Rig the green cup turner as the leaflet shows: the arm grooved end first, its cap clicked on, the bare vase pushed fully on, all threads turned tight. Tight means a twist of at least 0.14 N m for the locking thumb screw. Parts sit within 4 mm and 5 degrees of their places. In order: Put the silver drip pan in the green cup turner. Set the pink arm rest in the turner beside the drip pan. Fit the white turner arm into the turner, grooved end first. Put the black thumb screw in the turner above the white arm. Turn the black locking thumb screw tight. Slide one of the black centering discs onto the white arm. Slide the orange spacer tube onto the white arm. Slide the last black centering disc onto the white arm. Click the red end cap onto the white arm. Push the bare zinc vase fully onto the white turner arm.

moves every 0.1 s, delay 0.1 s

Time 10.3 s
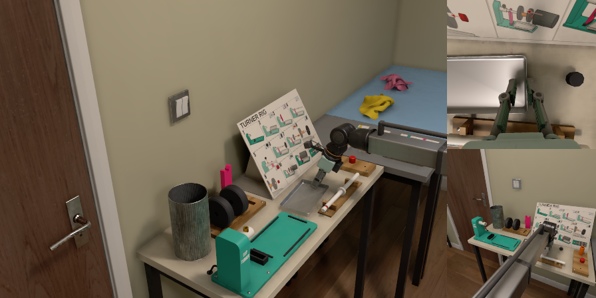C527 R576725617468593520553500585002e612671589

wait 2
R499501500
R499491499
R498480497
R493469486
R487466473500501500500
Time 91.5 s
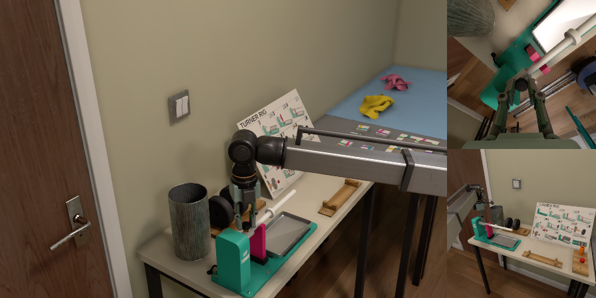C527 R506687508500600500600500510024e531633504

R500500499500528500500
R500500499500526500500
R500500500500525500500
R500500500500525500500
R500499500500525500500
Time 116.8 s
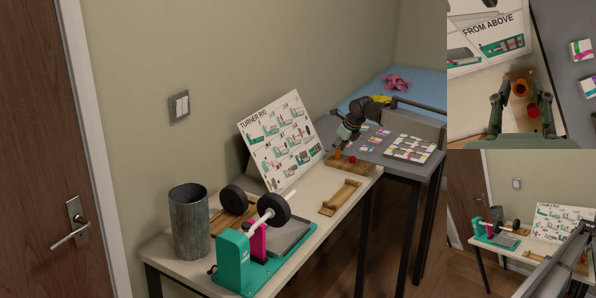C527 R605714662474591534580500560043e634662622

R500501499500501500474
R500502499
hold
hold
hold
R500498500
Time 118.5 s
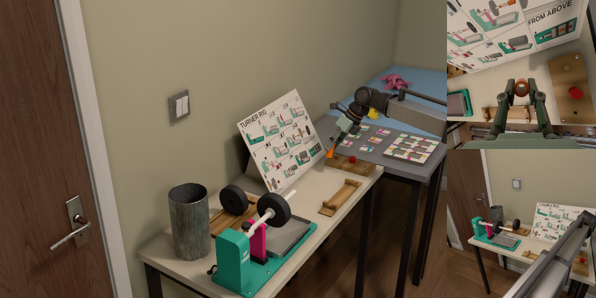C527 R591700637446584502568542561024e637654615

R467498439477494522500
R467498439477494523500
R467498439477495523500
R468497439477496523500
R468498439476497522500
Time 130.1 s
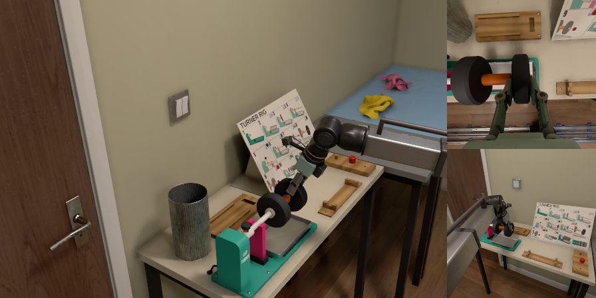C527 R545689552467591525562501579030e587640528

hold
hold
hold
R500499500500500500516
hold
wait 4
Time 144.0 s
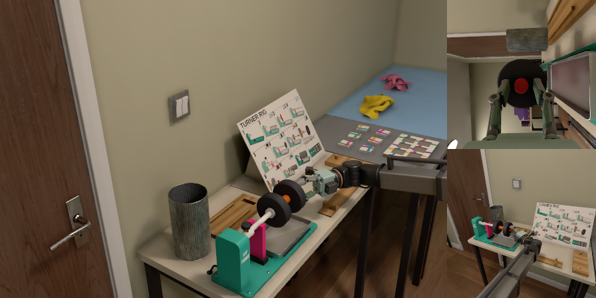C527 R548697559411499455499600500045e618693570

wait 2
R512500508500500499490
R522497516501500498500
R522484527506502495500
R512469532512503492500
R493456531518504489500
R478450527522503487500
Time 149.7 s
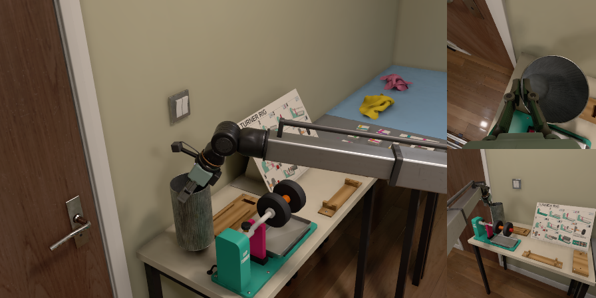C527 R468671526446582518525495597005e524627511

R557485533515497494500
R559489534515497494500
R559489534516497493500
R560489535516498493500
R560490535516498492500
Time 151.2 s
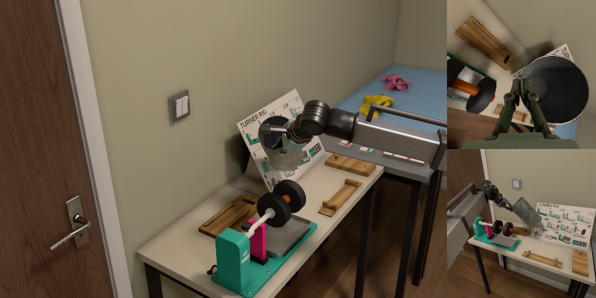C527 R538663565467568565500431573005e583630521

R556528515521499483500
R547538506520500482500
R539546497519501482500
R528554488517502483500
R519558482516503484500
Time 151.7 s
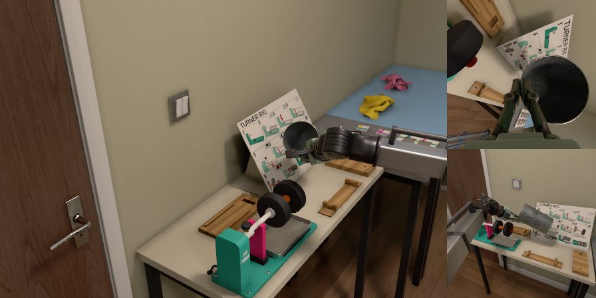C527 R558676569481555581482416552005e594650514

R510561477514504486500
R504561475512504487500
R498559475510504489500
R493556478509503490500
R487549485506503493500
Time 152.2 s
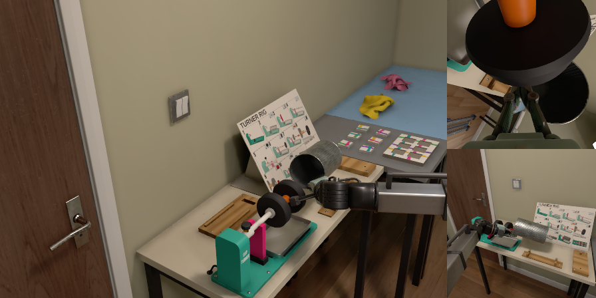C527 R562700561494542591468413538005e589677502

R484542492504502495500
R483532498
R485524500
R490514501
hold
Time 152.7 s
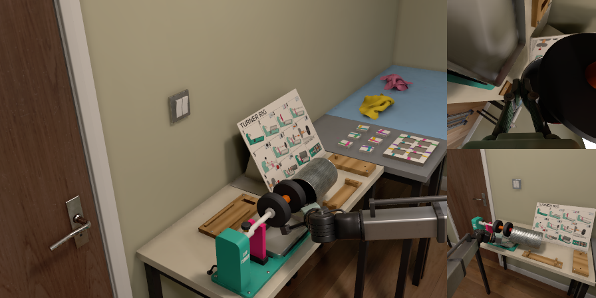C527 R556715558498538592464413535005e582689500

hold
hold
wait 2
R500499500502500499500
hold
hold
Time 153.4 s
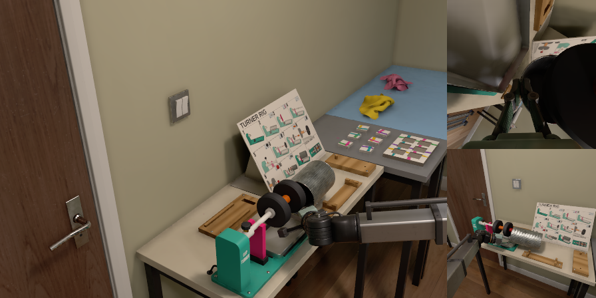C527 R555716558498538592464413535005e580691501

hold
R496501497500500500500
R493502493
R489504490499500501500
R489504490499500501500
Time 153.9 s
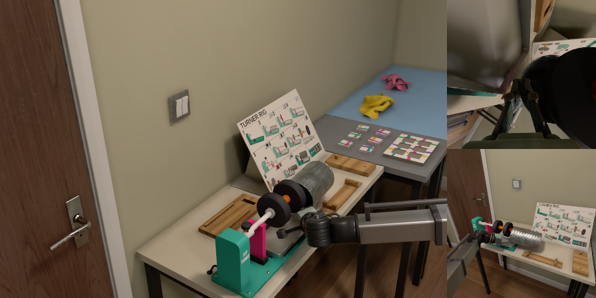C527 R553717556498538592464414535005e579691499

R491503492498500501500
R493502494498500501500
R496501496498500501500
R497501497499499502500
R498501497499499502500
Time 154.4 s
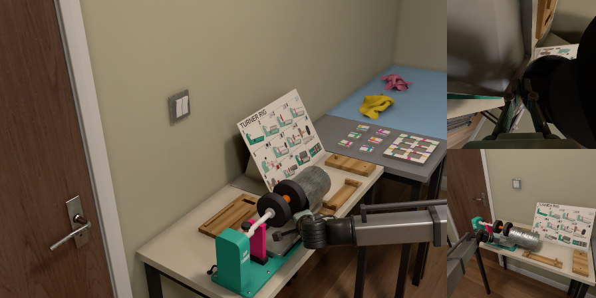C527 R550718554497542591466414538005e576690498

R499500497499500502500
R499500498498500502500
R499500498
hold
hold
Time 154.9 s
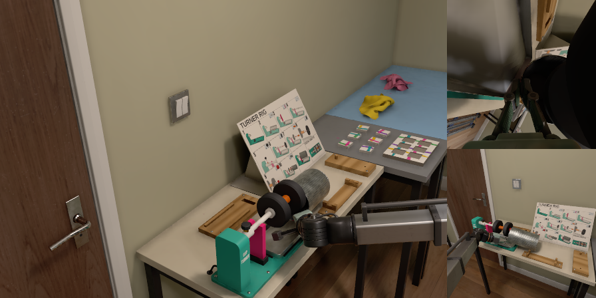C527 R550719553496544590468415541005e577689498

hold
hold
R500500500500500500510
R500500500500500500508
hold
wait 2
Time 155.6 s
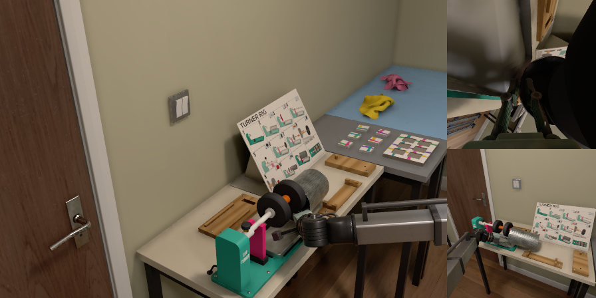C527 R550719553496544589468415541014e577689498

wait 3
R500496492
R501491483
R502487474
R505484469
R512481466498502501500
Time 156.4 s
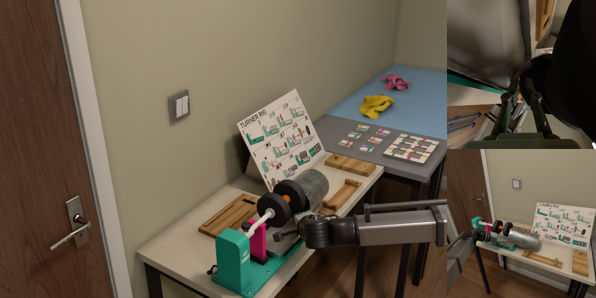C527 R550715547496544590468415541014e577687492

R521478467496505503500
R532481483490513508500
R540487503483522512500
R543494523477529516500
R543498533474533518500
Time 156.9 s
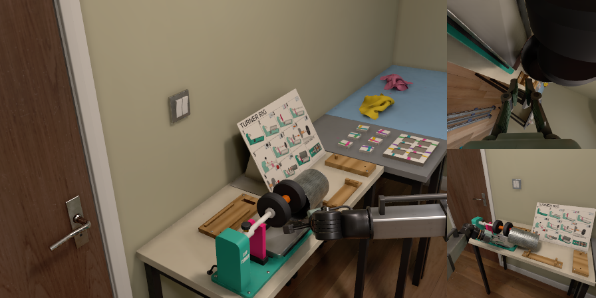C527 R562709542506558581487420558014e583674492

R541499538474535518500
R539500540475537517500
R536500542475537516500
R534501543475538516500
R532500545476538515500
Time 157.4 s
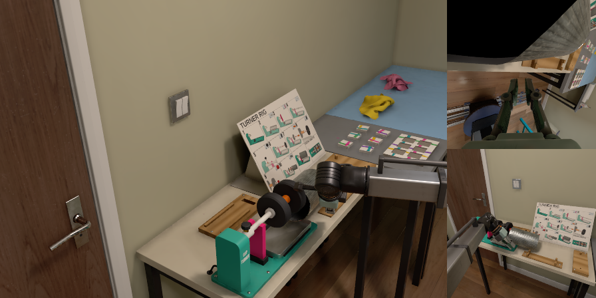C527 R578709558522585548538447576014e589661522

R531500546476539514500
R529500547476539513500
R527501548475539513500
R525502549475539512500
R522503550475538511500
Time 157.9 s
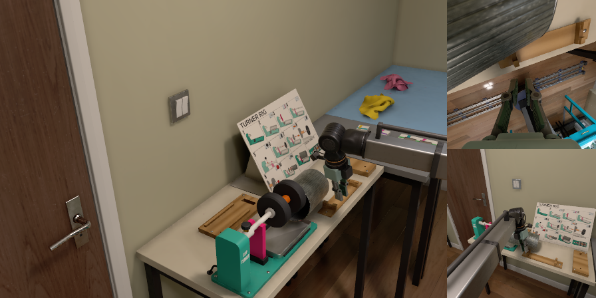C527 R589709576519598505582482554014e600655560

R519504552474538510500
R515505553474538509500
R507507550472538507500
R497510546471537506500
R484513540470536506500
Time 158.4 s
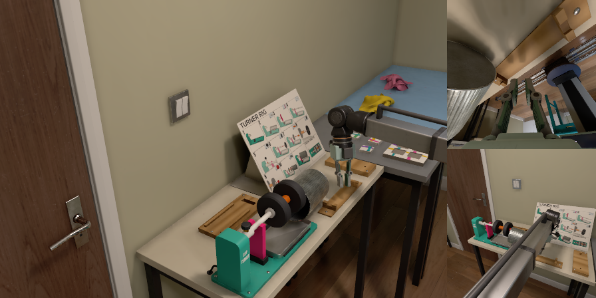C527 R594712596499593463600504507014e612659600

R473515536469536506500
R463518529468535506500
R455520524468533505500
R453523515473528504500
R454523506479522503500
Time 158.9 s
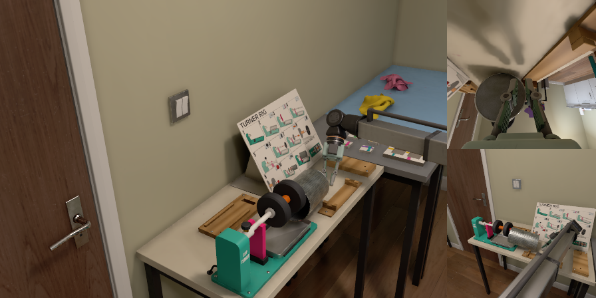C527 R580719608469570435591503459014e614677626

R465519496487514502500
R475513491
R487507491
hold
R498501497
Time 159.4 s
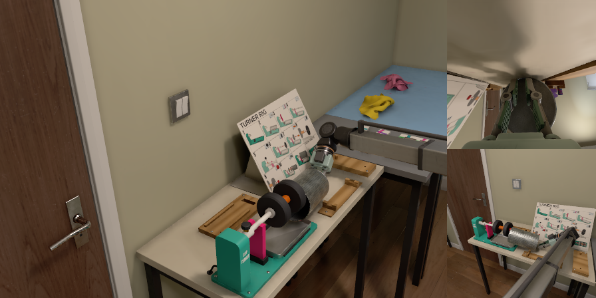C527 R570724606460561432586499448014e609686626

hold
hold
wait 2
R499500500500499500486
R498500499
R497500499500498501500
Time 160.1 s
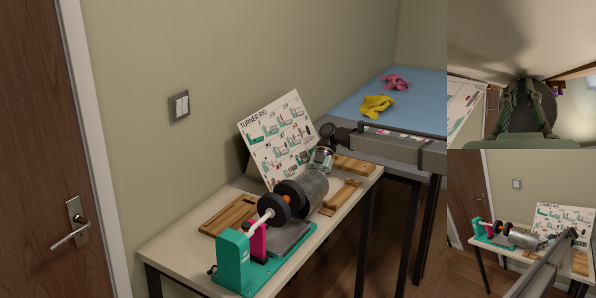C527 R570724606460561432586500449012e609687626

R496501498500498501500
R495501498500497501500
R495501498
R495500497500498500500
R496500496
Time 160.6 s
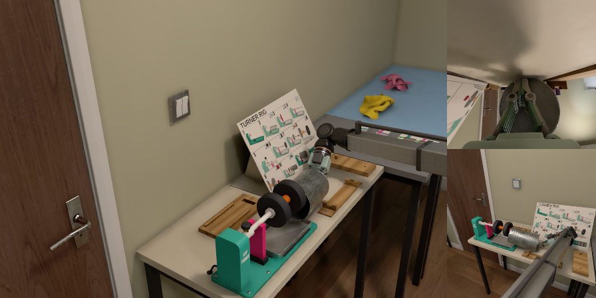C527 R568725605461561431587500451000e606687626

R495500495
R495500494
R494500493
R495500493
R495500493
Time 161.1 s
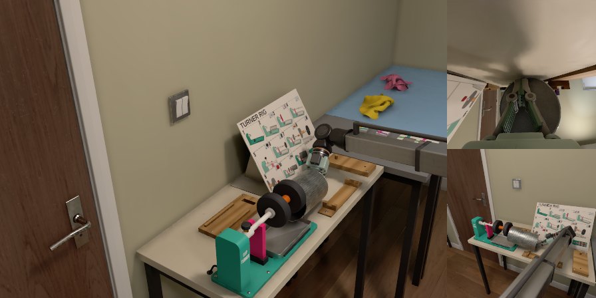C527 R566725603462561431588500452000e605687624

R495500493
R494500492
R494500492
R495500492
R495500493
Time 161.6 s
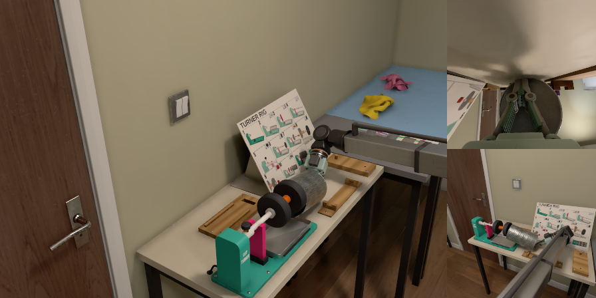C527 R564725601462561431588500452000e603687622

R495499493
R495499494
hold
hold
hold
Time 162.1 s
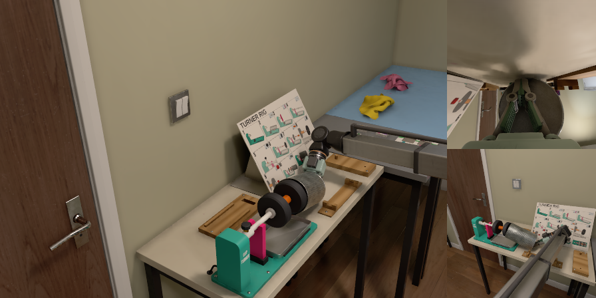C527 R563725599462561431588500452000e602687620

R500500499
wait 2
R504493504
R509484508
R514474511
R515469511
R511471506
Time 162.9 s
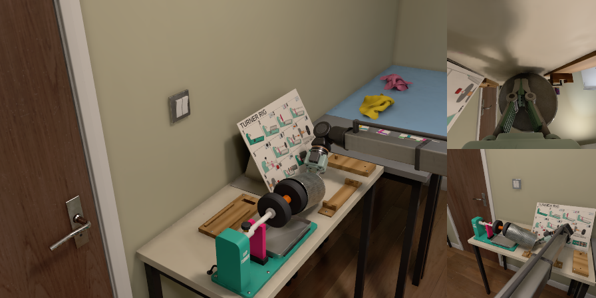C527 R566718601462561431588500452000e605681622

R507475501
R507479498
R509480497
R512480497
R513479496
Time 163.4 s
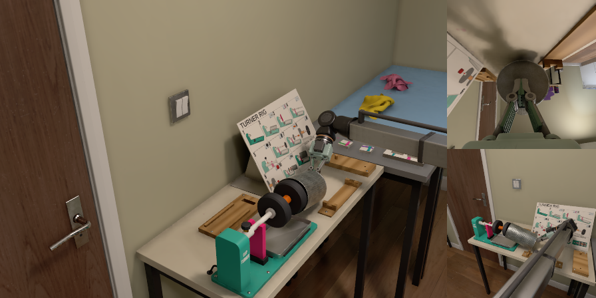C527 R570709602462561431588500452000e608673622

R514478495
R514478495
R513477494
R512478494
R509478495
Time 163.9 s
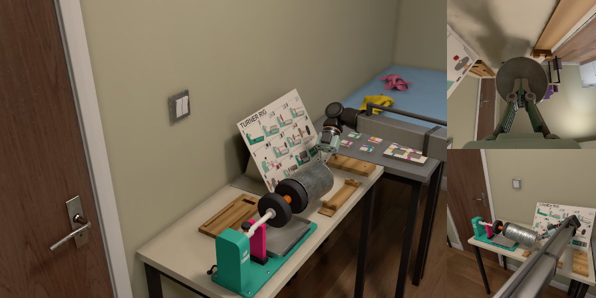C527 R576701600462561431588500452000e614665621

R505479496
R502484497
hold
R499496498
hold
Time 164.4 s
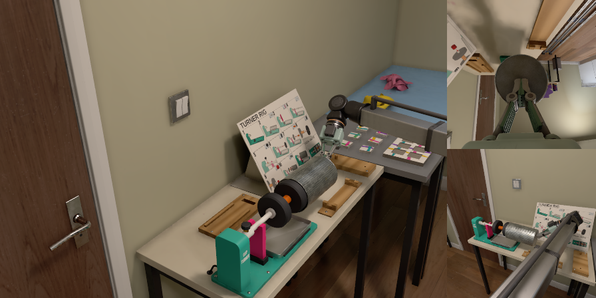C527 R577695600462561431588500452000e615660620

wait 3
R497499497
R496499495
R494499493
R493499491
R492498490
R491498488
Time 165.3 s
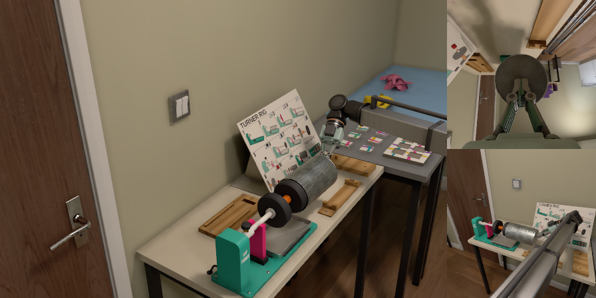C527 R577695600462562431587500451000e615660619

R490497487
R489497486
R500501499500500500500 B500500500
hold
hold
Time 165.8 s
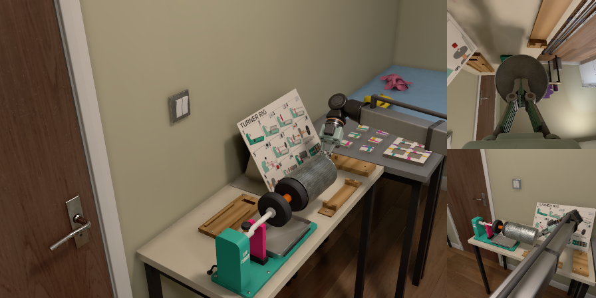C527 R577694600462562432587500451000e615659619

R499501498
hold
hold
R499500499499499501500
R498501497
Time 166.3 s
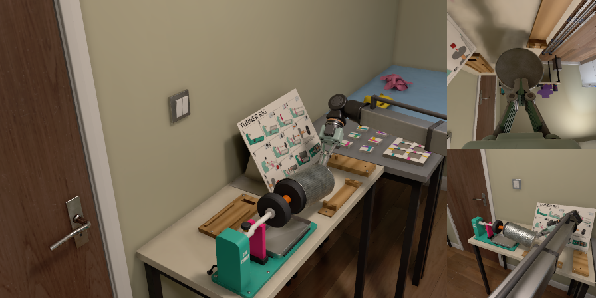C527 R577695599462562431587500451000e615660619

R497500495
R495500494
R494499493
R493499492
R493498490
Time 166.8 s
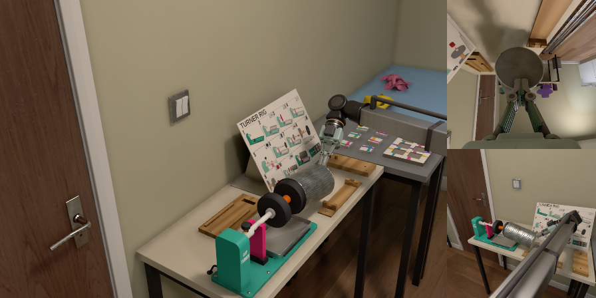C527 R576695599462561431588500452000e614660619

R492498489
R491498487
R490499486
R489499484
R499500499500500500500 B500500500
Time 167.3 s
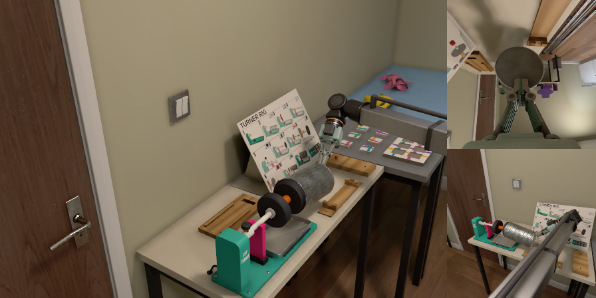C527 R576694598462562431587500451000e614659618

hold
hold
hold
hold
hold
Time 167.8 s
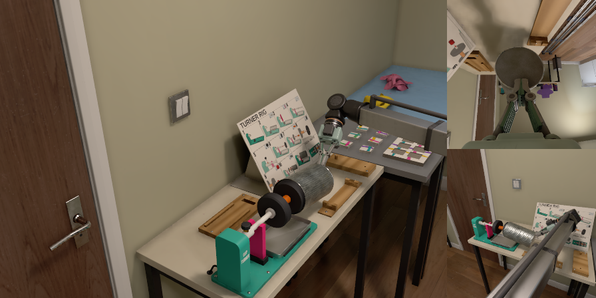C527 R576694598462562431587500452000e614659618

hold
R499499498
R498498496
R496497495
R495497494
R494497493
R494497491
R493497489
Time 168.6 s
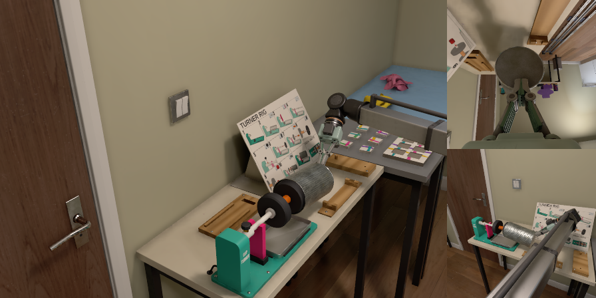C527 R575693598462562432587500451000e613658618

R492498488
R490498486
R490499486
R493499489
R492499489
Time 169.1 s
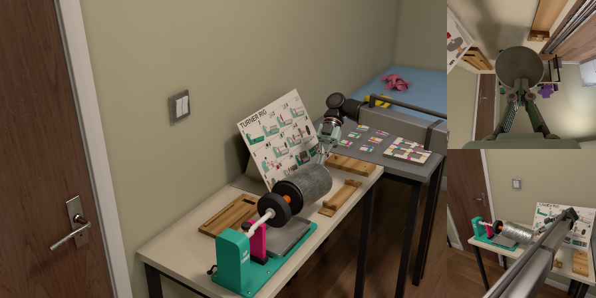C527 R573692595462562432587500451000e612657615

R492499489
hold
hold
R497501495
hold
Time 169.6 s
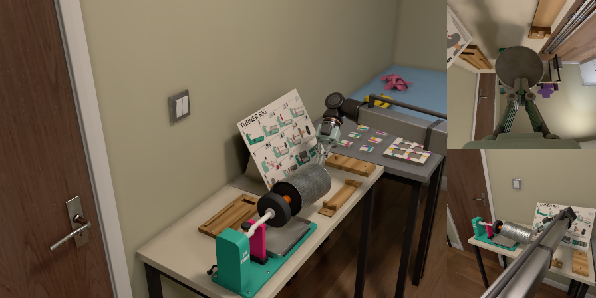C527 R572691593462562431587500451000e611656614

hold
R496500494
R495499493
R494498491
R493498490
R492498490
R494497492
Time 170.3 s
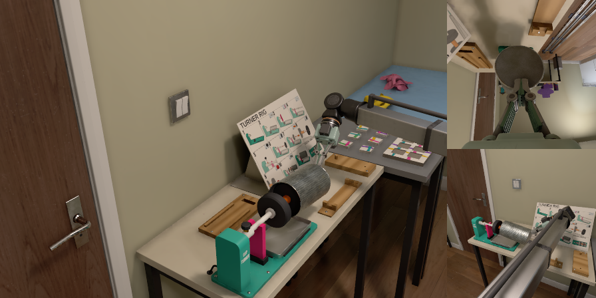C527 R571690591462562431587500452000e610656612

R493497492
R493498492
R494498493
R495498493
R495497493
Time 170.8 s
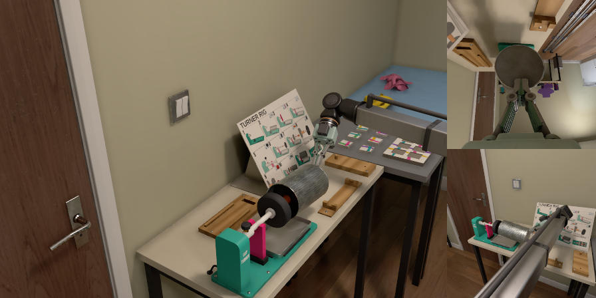C527 R569689589462562431587500451000e608655610

R495497493
R495497494
R495497494
R496496495
R496496494
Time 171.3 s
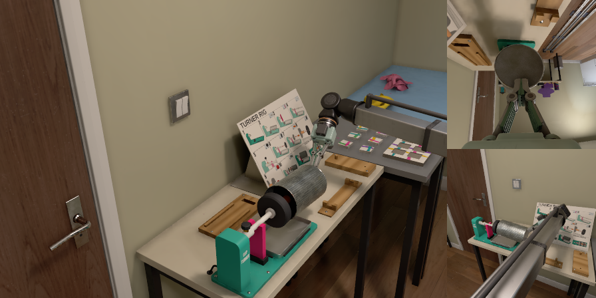C527 R567688586462562431587500452000e606654608

R496496495
R496496495
R496496495
R496496495
R496496495
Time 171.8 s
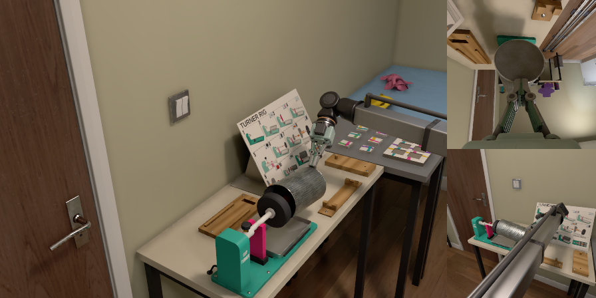C527 R565686584462562431587500451000e605652606

R496496495
R495496494
R495496493
R495497493
R496498494
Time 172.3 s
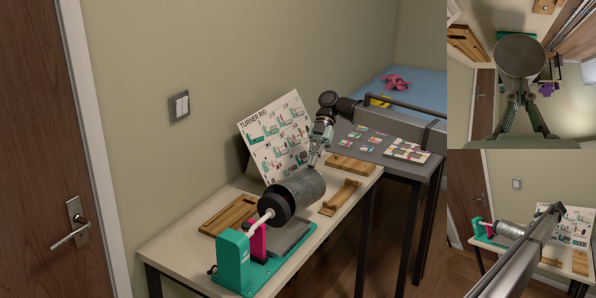C527 R563685582462562431587500452000e603651604

R495499494
R495500494
R495500494
R495500495
R496500495
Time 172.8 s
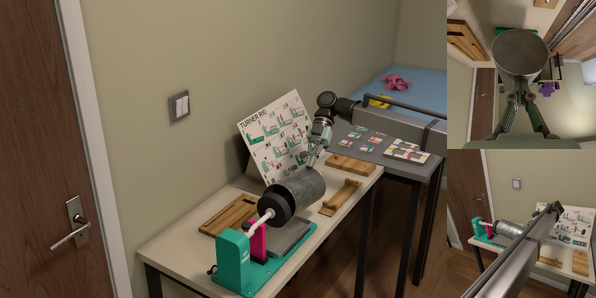C527 R562684580462562431587500452000e602651602

R497500496
hold
hold
hold
R501501501
R507501509
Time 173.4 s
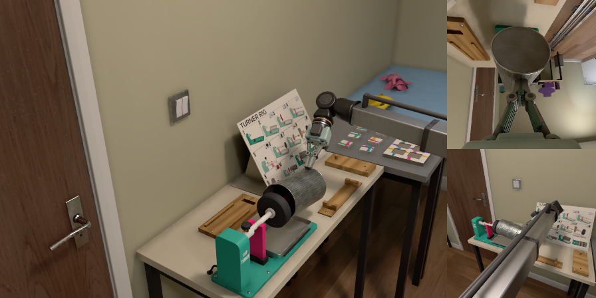C527 R561684579462562431587500451000e601650601

R514502519
R521505529
R524509531
R518520522
R509532511
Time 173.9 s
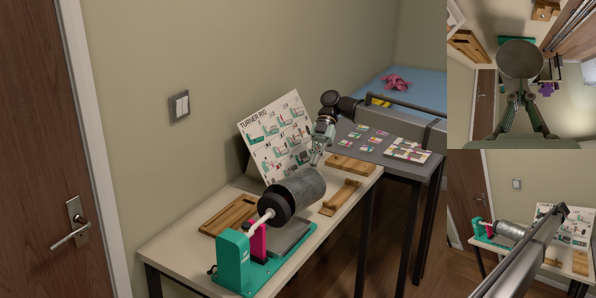C527 R568687588462562431587500451000e607653609

R499539500
R494539493
R492528490
R492515490
R494506493
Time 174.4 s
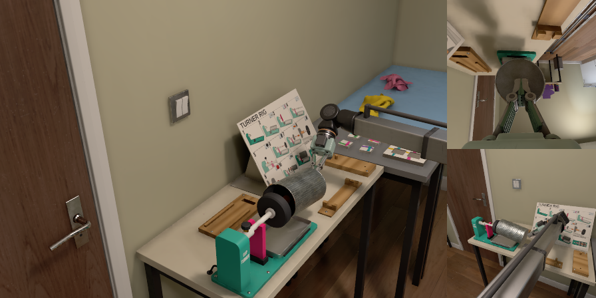C527 R566700586462562431587500452000e606664608

hold
hold
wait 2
R499499499
R499498497
R498496496
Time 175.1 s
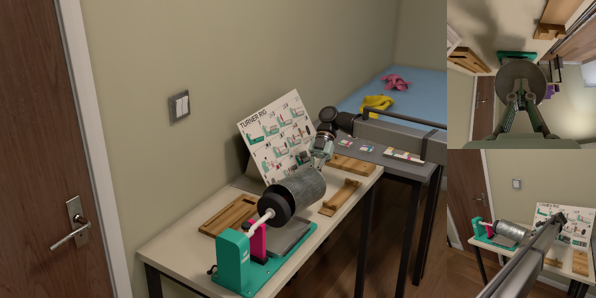C527 R565700585462562431587500452000e605664607

R498494496
R497493496
R497493496
R497493495
R497492495
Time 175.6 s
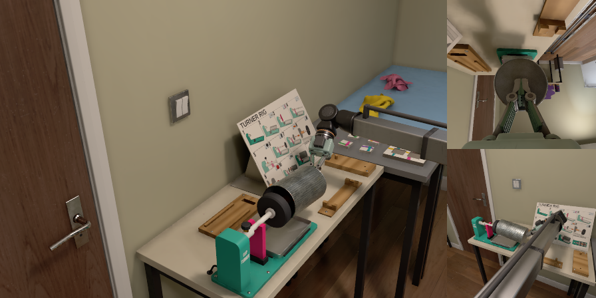C527 R565698585462562432587500451000e605662606

R497492494
R497493495
R498493496
R497493496
R498493497
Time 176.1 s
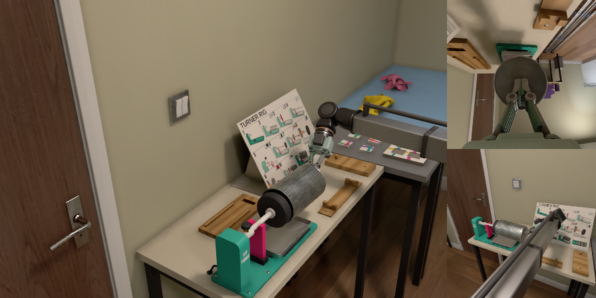C527 R564695583462562431587500451000e604660604

R498493498
R497494497
R496494496
R496496495
R496497494
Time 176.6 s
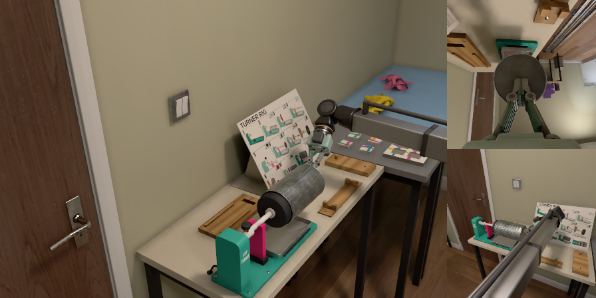C527 R563692581462562431587500452000e603657603

R496499494
R495500494
R496500495
R497500496
hold
